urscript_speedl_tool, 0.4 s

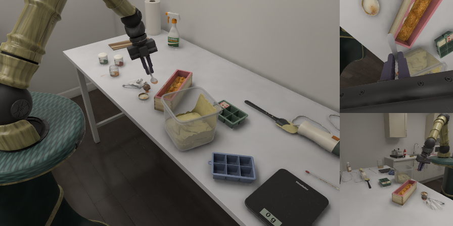R -84 516 924, 27 95 -13, 92 -22 31, 8. Camera 709, 0 63 78, 100 0 0

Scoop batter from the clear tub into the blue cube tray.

speedl(in_tool([-0.192, 0.134, -0.014, 0.15, 0.11, 0.96]), a=5)
rq_move(243)
